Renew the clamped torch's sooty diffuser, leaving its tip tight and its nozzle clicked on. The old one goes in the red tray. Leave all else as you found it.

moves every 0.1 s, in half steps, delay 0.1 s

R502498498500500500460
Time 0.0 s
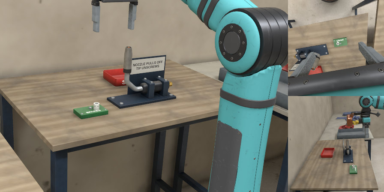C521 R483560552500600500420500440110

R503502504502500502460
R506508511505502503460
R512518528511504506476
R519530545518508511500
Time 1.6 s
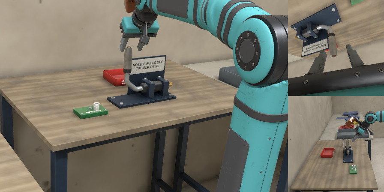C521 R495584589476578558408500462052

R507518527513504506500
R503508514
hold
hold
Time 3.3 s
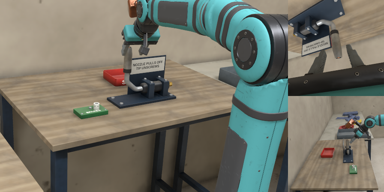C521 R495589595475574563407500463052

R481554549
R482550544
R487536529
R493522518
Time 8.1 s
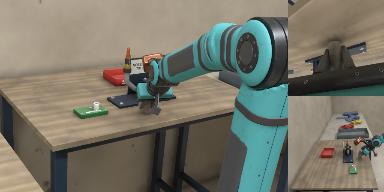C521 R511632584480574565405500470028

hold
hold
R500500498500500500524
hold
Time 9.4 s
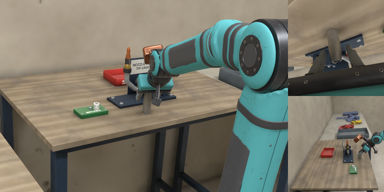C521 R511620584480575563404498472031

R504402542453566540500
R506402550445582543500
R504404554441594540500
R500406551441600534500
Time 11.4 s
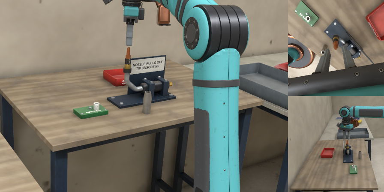C521 R493583601500600500495500600030

R499560496
R501550496
R502532498
R500514498
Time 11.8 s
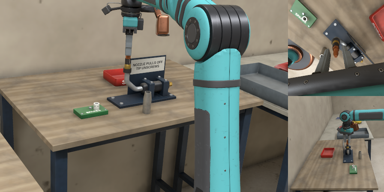C521 R493592601500600500496500600030

hold
hold
R502498498500500500470
hold
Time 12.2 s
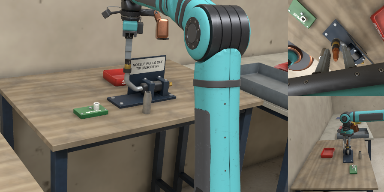C521 R493594601500600500496500600017

hold
hold
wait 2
R500498498500488500500
R500498498500472500500
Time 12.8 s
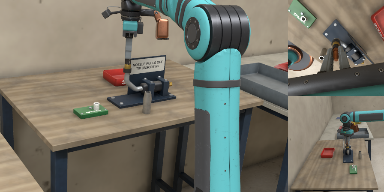C521 R493594601500600500495500600014

R500498498500448500500
R500498498502428500500
R502498498502402500500
R500498500502380500500
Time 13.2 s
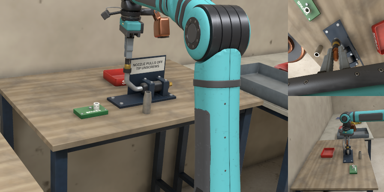C521 R493594601500600500450500587014

R500498500502366500500
R500498500502360500500
R500498500500358500500
R500498500500358502500
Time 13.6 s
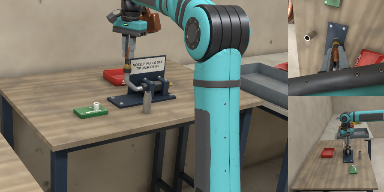C521 R493594601500600499403501523014

R500498500500358502500
R500498500500358502500
R500498500500356502500
R500498500500356502500
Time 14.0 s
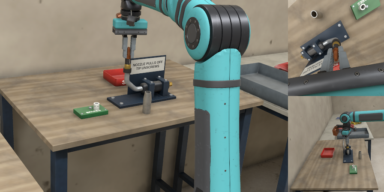C521 R493594601501600499412500453014

R498498500500356502500
R498498500500358502500
R498498498500358502500
R498498498500358502500
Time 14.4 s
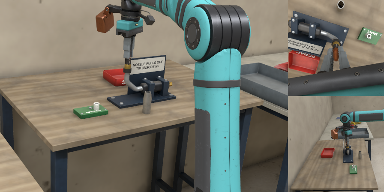C521 R493593601501600500486500401014

R498498498500356502500
R498498498500356502500
R498498498500356500500
R498498498498358500500
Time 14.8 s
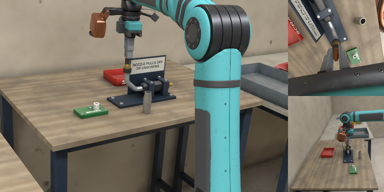C521 R493593601500600500564500424014

R500498498498358500500
R500498498500360500500
R500498498500376500500
R500498498500400500500
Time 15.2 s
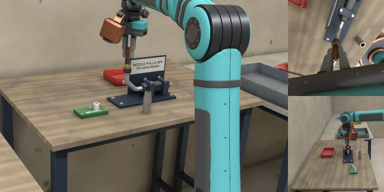C521 R493593601500600500599500483014

R500498498500436500500
hold
hold
hold
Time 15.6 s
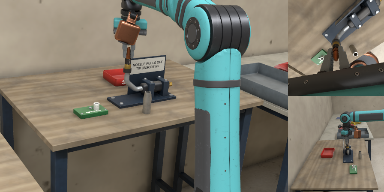C521 R493593601500600500599500511014

hold
R500498498500500500511
R500498498500508500500
R500498498500536500500
R499496496500572500500
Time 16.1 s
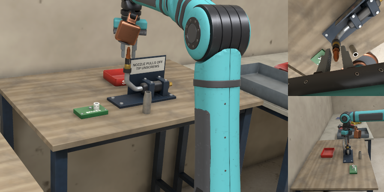C521 R493594601500600500600500505025

R499496496500606500500
R499496496500626500500
R502498498500638500500
R502498498500642500500
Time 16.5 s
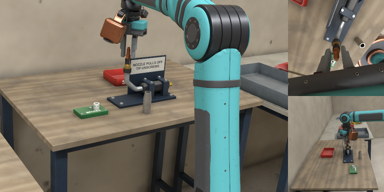C521 R493593601500600500587500451025

R502498498500642502500
R500496498500642502500
R499496496500642500500
R499496496500644500500
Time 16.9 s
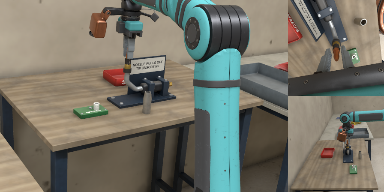C521 R493593601500600500522500402025

R500498498502644500500
R500498498502644500500
R500498498500642500500
R499498496500642500500
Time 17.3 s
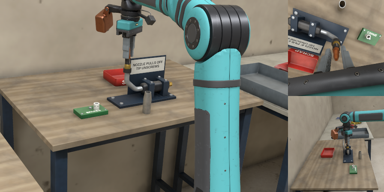C521 R493593601500600500442500419025

R502498498500642500500
R502496498500642500500
R502496498500642500500
R500496498500644500500
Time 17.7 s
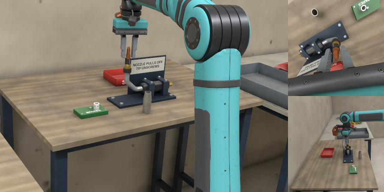C521 R493593601499600500400499498025

R499498496500644498500
R499498496500644498500
R499498496500642498500
R500498498500642500500
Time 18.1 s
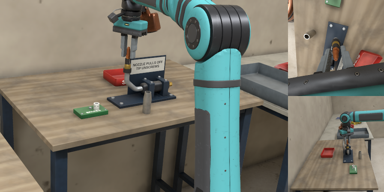C521 R493594601500600500425500566025

R500496498500642500500
R500496498500640500500
R500496498500632500500
R500498498500616500500
